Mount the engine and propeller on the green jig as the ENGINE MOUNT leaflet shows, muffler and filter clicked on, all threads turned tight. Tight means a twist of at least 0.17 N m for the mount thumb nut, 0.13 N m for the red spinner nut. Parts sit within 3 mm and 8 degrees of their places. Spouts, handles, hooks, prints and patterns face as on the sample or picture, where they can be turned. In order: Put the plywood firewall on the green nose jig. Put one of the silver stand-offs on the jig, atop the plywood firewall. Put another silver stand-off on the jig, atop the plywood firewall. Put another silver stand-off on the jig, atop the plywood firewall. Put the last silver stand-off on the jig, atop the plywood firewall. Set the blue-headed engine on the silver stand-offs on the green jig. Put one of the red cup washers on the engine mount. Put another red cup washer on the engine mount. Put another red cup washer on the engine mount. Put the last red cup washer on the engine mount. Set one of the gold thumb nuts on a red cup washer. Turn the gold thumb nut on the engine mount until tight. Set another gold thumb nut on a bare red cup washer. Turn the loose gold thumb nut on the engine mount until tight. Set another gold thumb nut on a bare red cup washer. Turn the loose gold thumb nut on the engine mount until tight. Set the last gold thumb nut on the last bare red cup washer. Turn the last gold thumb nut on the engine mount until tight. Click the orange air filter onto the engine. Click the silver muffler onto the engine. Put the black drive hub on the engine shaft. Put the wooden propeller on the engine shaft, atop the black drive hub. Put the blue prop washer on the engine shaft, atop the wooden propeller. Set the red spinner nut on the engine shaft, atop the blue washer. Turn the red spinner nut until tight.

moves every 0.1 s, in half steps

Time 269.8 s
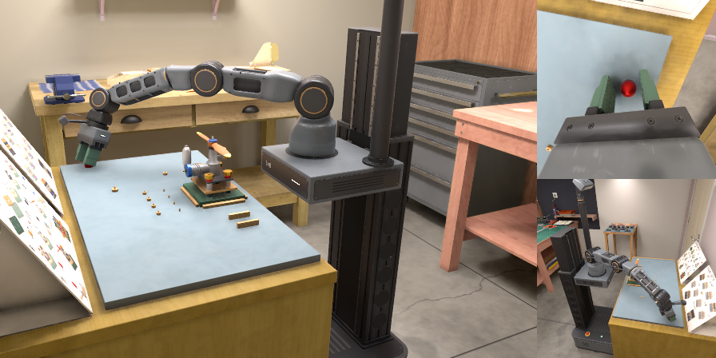C520 R363630631471590468427501568040e459564638

R500508500
hold
hold
R500498500500500500460
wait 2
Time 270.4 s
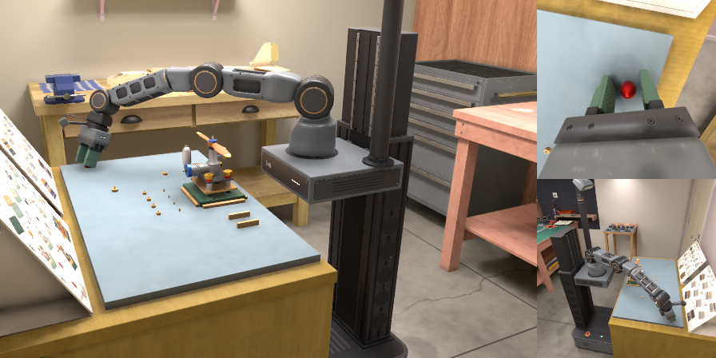C520 R363631630471590468427501568040e459564638

hold
hold
hold
hold
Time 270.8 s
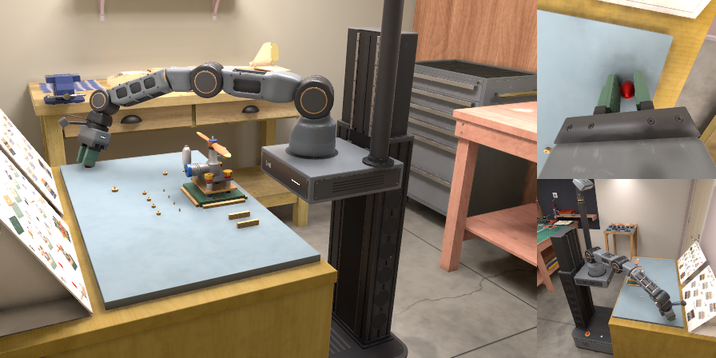C520 R363631630471590468427501568023e459564638

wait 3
R500488500
R503472500
R507444498500498500500
R514422494500496500500
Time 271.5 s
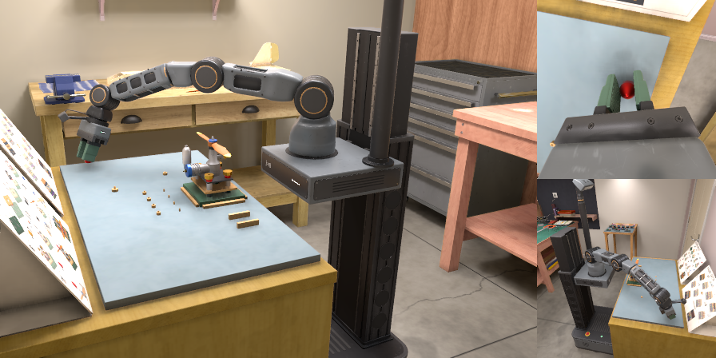C520 R364625630471590468427500568023e460559638

R534414482500494500500
R556422471500492500500
R576438462501490499500
R588458454500488497500
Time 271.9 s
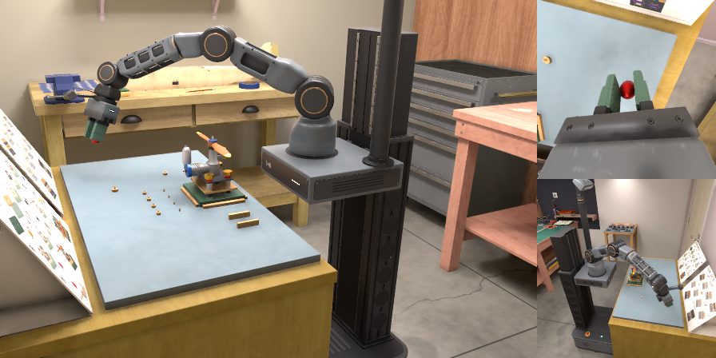C520 R375608625472590467423500564023e469535635

R594470452499486499500
R597476452500484500500
R597478452501482499500
R597478452500480497500
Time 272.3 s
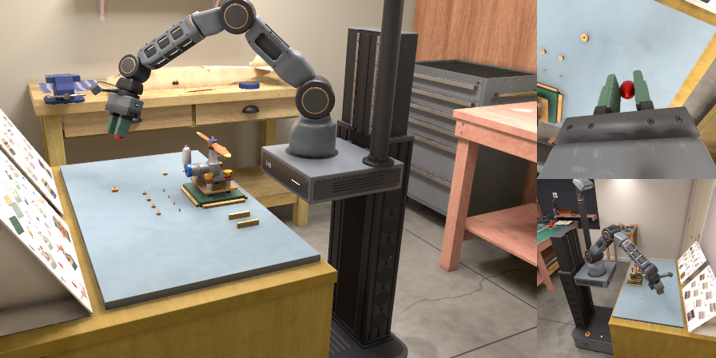C520 R395602615476590464416500555023e483517631

R595478453499478499500
R597478452499478499500
R597478452499480499500
R595476453500480500500
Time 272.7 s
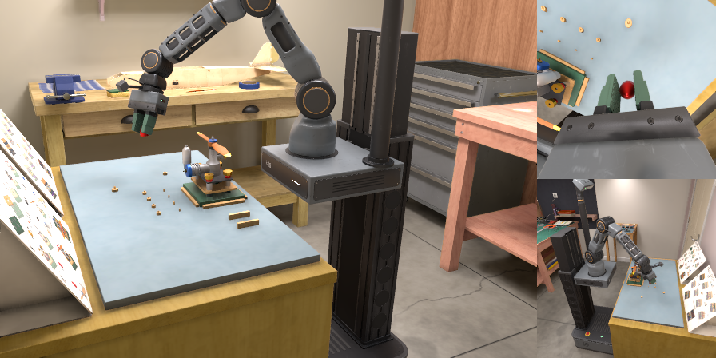C520 R417597605482590460409500542023e497506628

R597476454501482499500
R598478453500484497500
R597478452499486499500
R595476453499486499500
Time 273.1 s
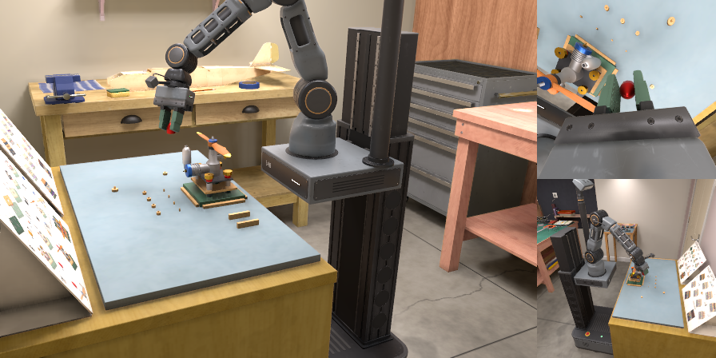C520 R438592595487590459405500530023e514498626

R595476453499490499500
R594478454500492500500
R590480456501494499500
R577484460500496497500
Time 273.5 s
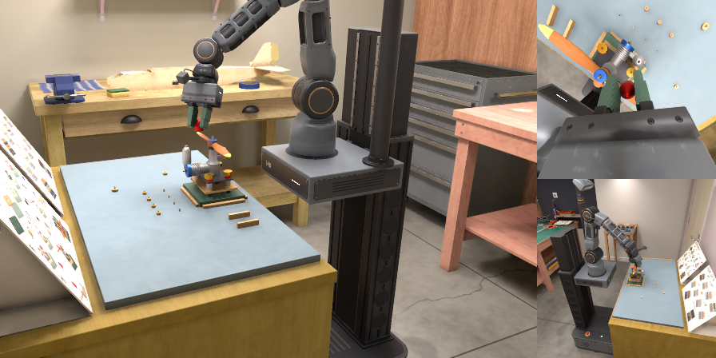C520 R459587586489590459403499524023e533495628

R553494471
R529502484499498499500
R513504493
hold
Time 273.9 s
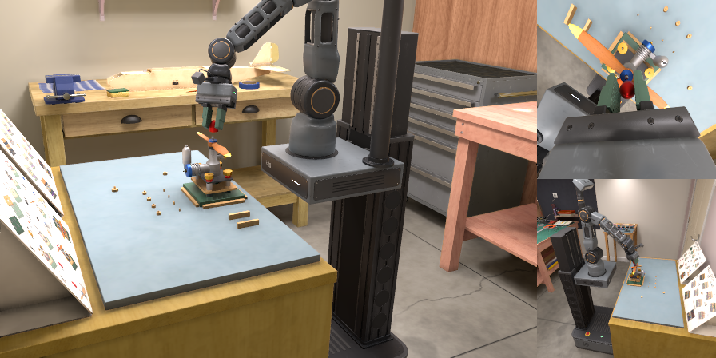C520 R467587582491590458403501523023e538495629

hold
hold
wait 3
R498502493
R497504486
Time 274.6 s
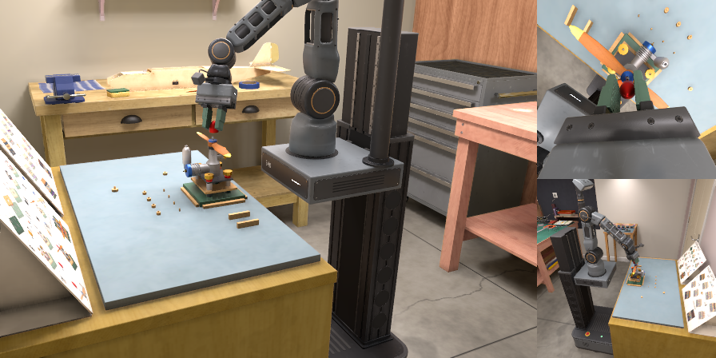C520 R467587581491590458403501523023e538495629

R497504483
R497506486
R498508493
R499508499
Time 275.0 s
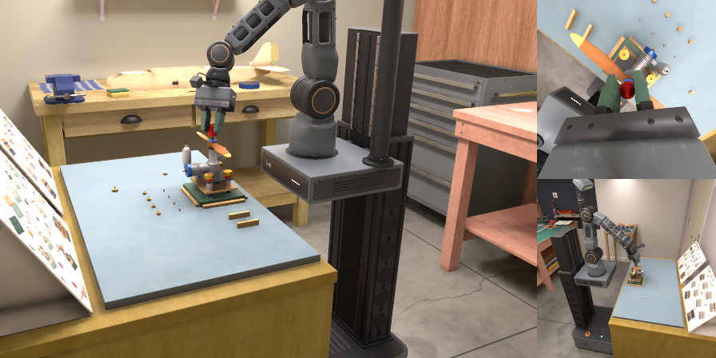C520 R466588578491590458403501523023e535495628

R500508500
R500508500
R500510500
R500512500
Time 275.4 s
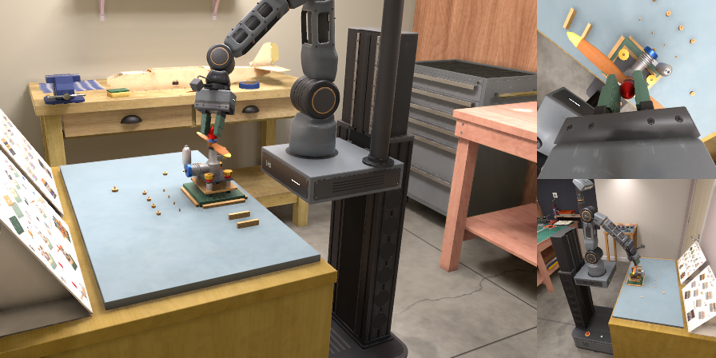C520 R466590579491590458403501523024e534495628

hold
hold
R500502500500500500510
hold
hold
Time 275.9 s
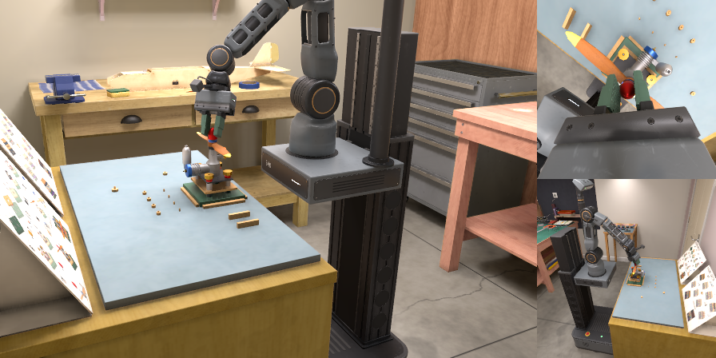C520 R467591579491590458403501523026e534495628

hold
R501498499
R501488499500496500500
R504476499503488500500
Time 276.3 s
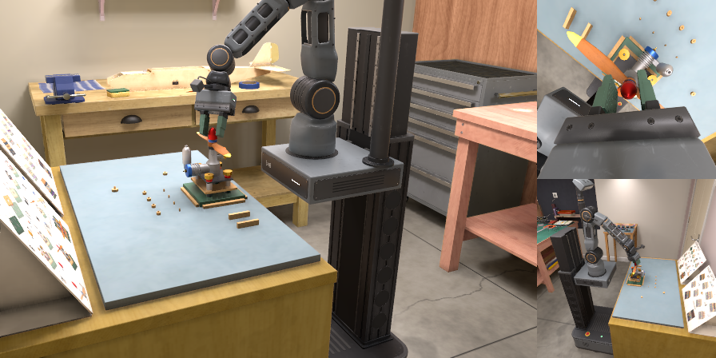C520 R467590578491590458402501522033e534495628

R511466497508470500500
R518460493514452500500
R522466488517438500500
R522476485518432501500
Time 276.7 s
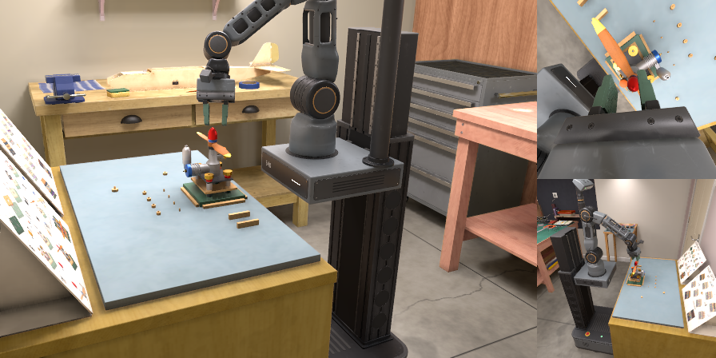C520 R470582577503594466401500489033e536495628

R518486484518430504500
R514494483519428507500
R508502483517428508500
R504510484517428511500
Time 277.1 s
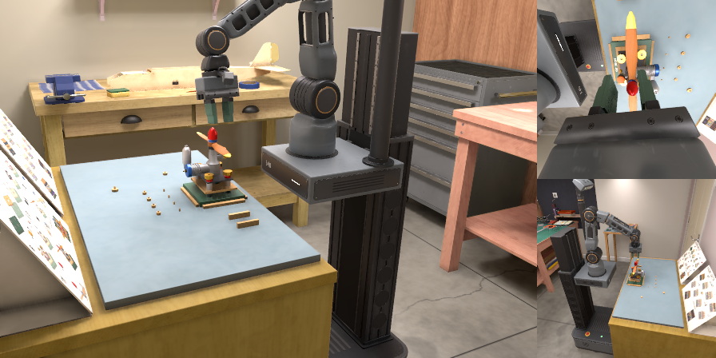C520 R474581574512598484421500439033e531495625

R497520489514430514500
R491526489510430515500
R488532489507434515500
R486538489506444514500
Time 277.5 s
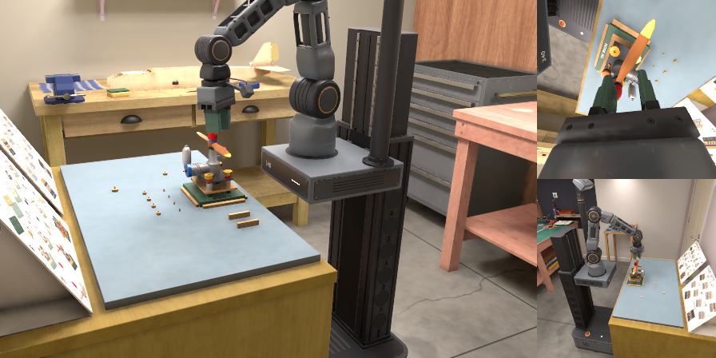C520 R472586571505600497462500407033e527496621

R490536493504462510500
R494528497501480504500
R500516506500492503500
R496506513
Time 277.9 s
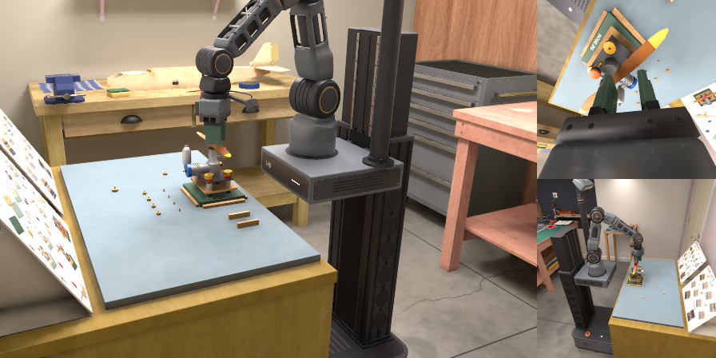C520 R471593570501600500481500402033e525497618

R478500515
R459498513
R449498515
R454498514
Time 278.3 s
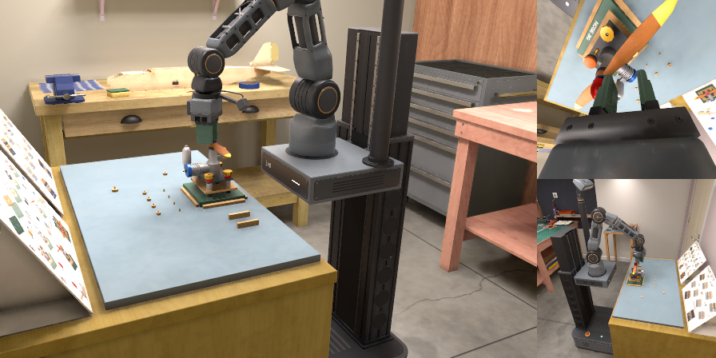C520 R464593572501600499481499402033e521498617

R476498502
R504498490
R542498482
R566500483
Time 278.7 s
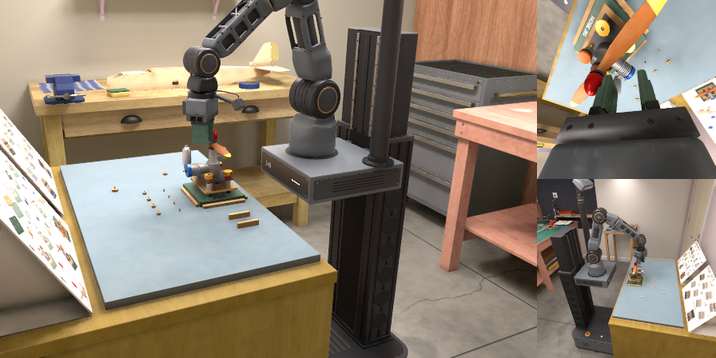C520 R465593571500600500480500402033e521498616

R549500498
R513500510
R479500513
R459500513
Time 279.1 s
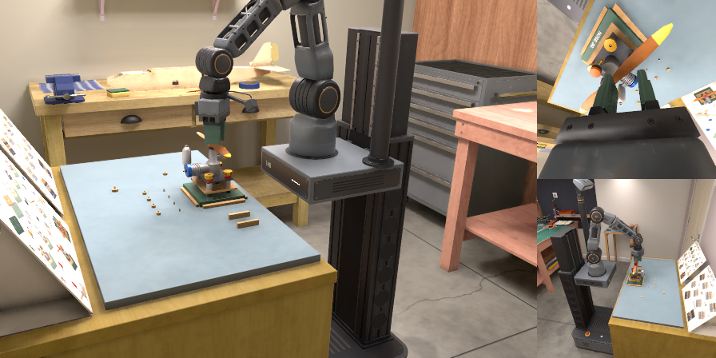C520 R469593571500600500481500402033e524497618

R449500515
R452500515
R475500503
R504500490
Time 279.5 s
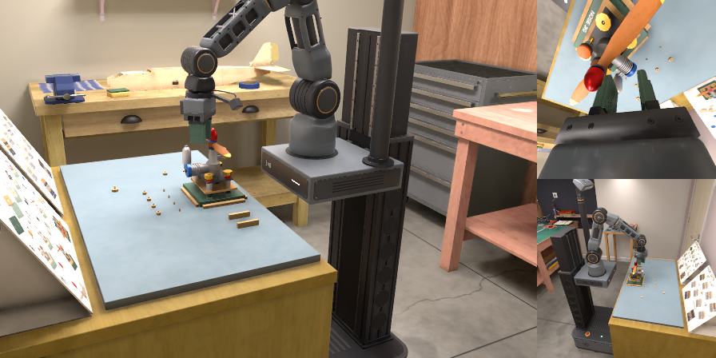C520 R461593573501600499480500402033e519498616

R542500482
R566500483
R548498496
R513500510
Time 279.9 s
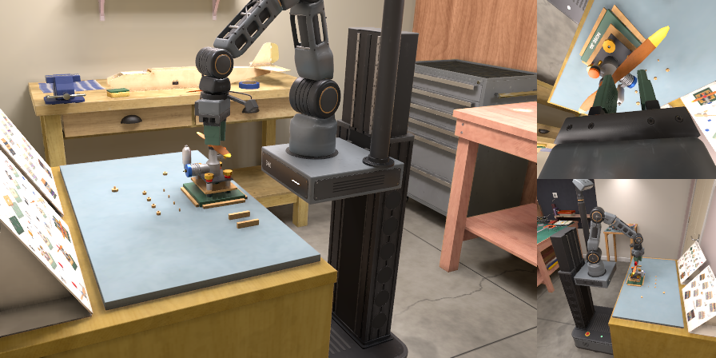C520 R471592570500600500480500402033e525497618

R478502515
R459500513
R449500515
R454500514
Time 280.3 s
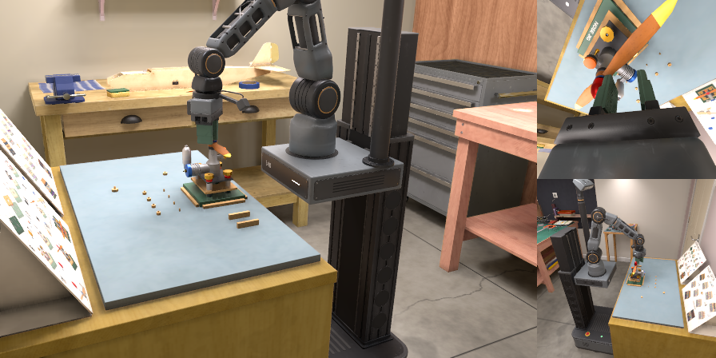C520 R464593572500600499480499402033e521498617

R475500503
R503500491
R542500482
R566500483
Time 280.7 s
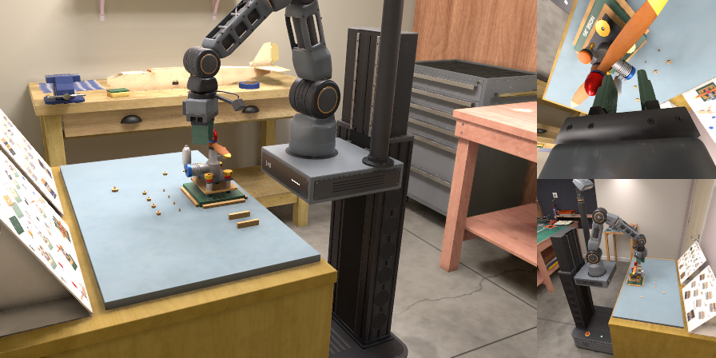C520 R465593571501600500480500402033e521498616

R548498496
R513500510
R479502513
R459500513
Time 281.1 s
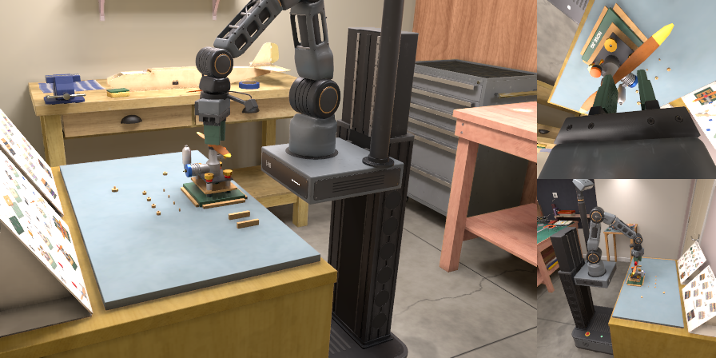C520 R469593571500600500481500402033e524497618

R449500515
R452500515
R475500503
R504500490
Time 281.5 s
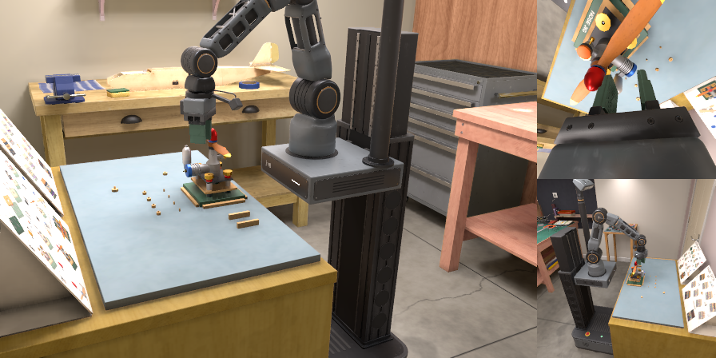C520 R461593573501600499480500402033e519498616

R542500482
R566500483
R548500496
R513500510
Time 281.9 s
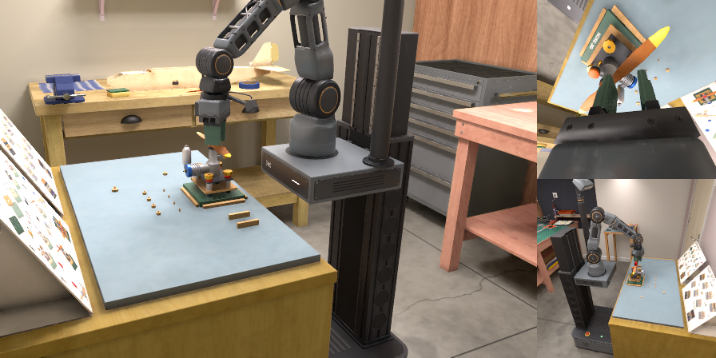C520 R471593571500600500480500402033e524497618

R478500515
R459500513
R449500515
R451500514
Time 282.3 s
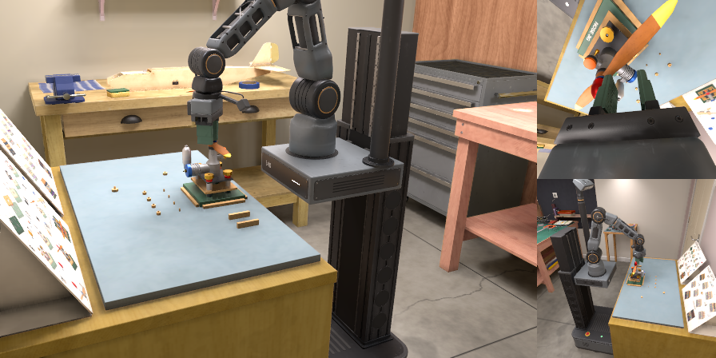C520 R464593572500600499480499402033e521498617

R475500503
R503500491
R542498482
R566500480
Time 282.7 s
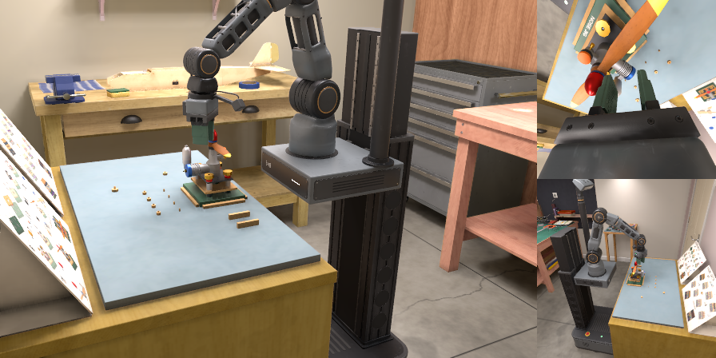C520 R465593571501600500480500402033e521498616

R549500489
R517500497
hold
hold
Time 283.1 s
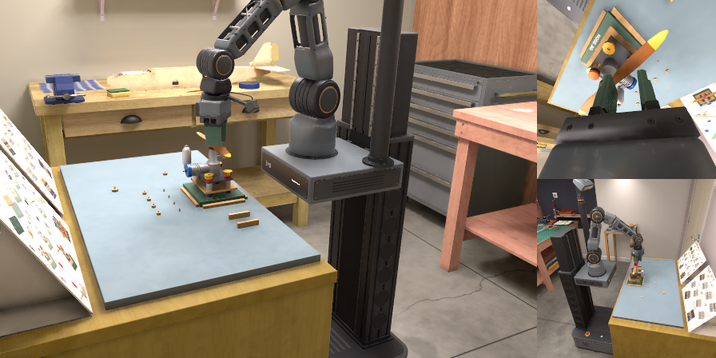C520 R471593570500600500480500402033e524497618

R500500508
R495500514
R478500515
R459500513
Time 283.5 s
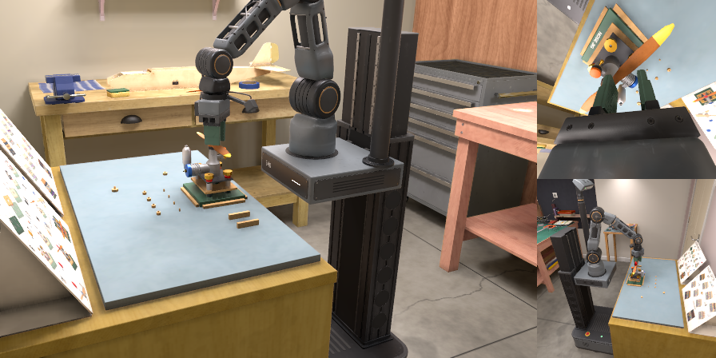C520 R469593571500600499481499402033e524497618

R449500515
R454500514
R476500502
R503498491
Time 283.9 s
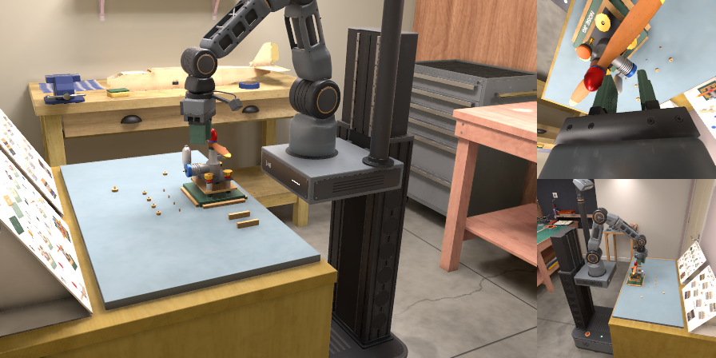C520 R461593573501600499480500402033e519498616

R542498482
R566500483
R551500496
R513500510
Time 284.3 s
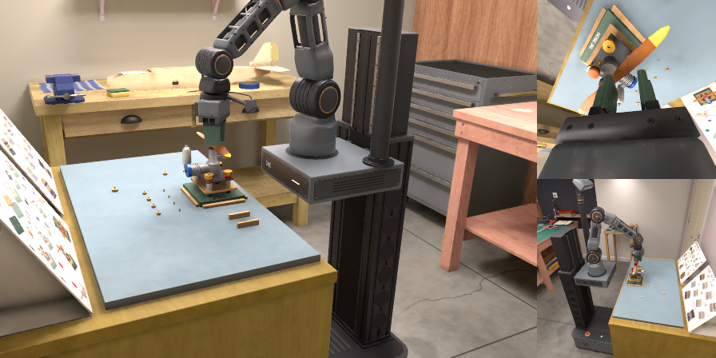C520 R471593571500600500480500402033e524497618

R479502513
R459502513
R451502516
R452500515
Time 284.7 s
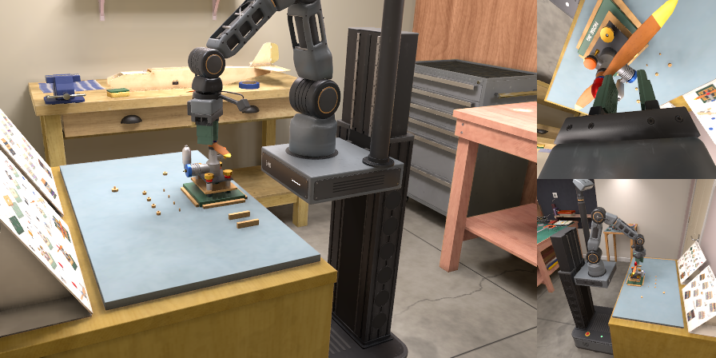C520 R464593572501600499480499402033e521498617

R472500503
R500500492
R541500484
R566500483
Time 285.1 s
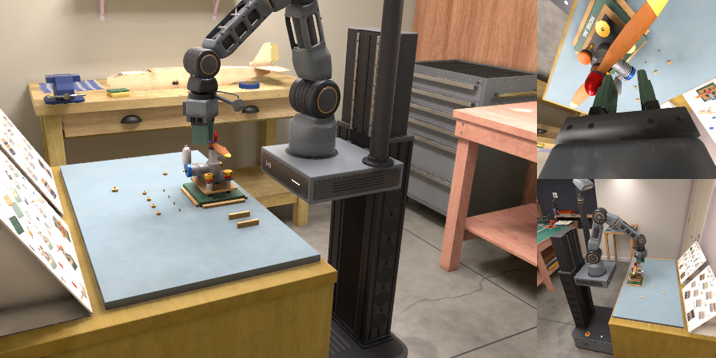C520 R465593571501600500480500402033e521498616

R548500496
R513500510
R479500513
R459500513
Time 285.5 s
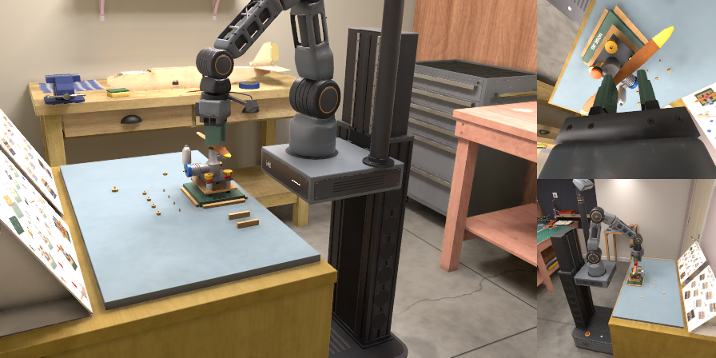C520 R470593571501600500480500402033e524497618

R442502517
R447502515
R472500503
R500500492
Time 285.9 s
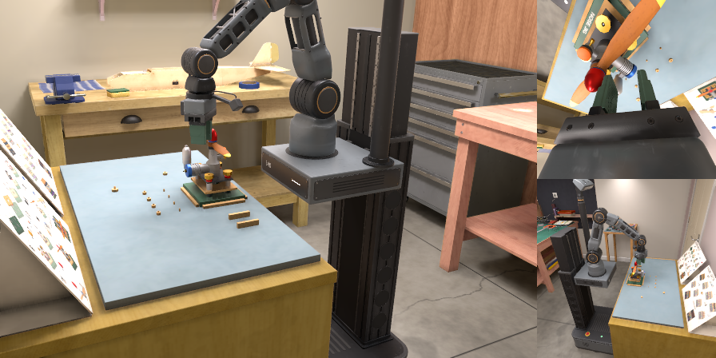C520 R461593573501600499480500402033e519498616

R539500482
R568498482
R551488491
R516478498
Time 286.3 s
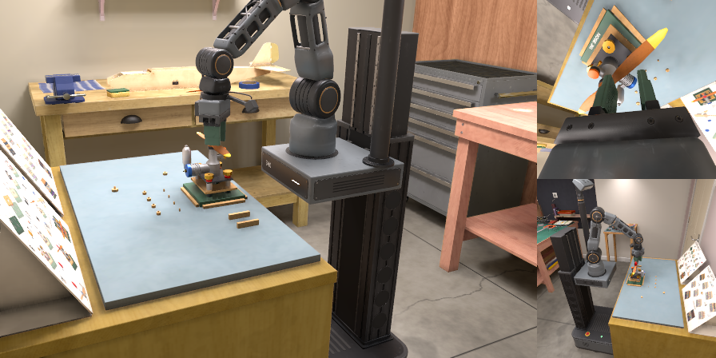C520 R471592570500600500480500402033e525497618

R497458506
R495448517
R491476541
R483516558
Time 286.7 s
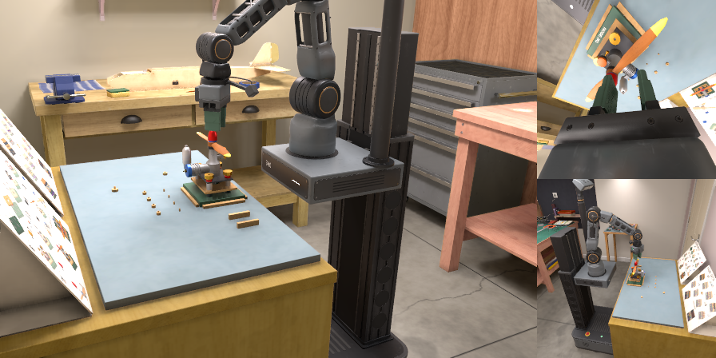C520 R470584574500600500480500402033e529496622

R483536550
R492538528
R497532511
R499522504500500500467
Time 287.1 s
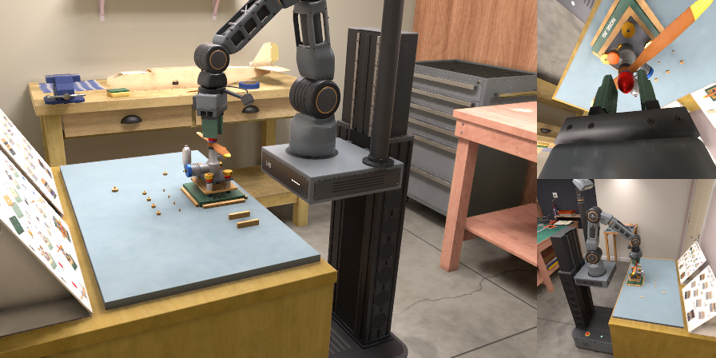C520 R467592582501600500480500402033e527496622

R500512500
hold
hold
hold
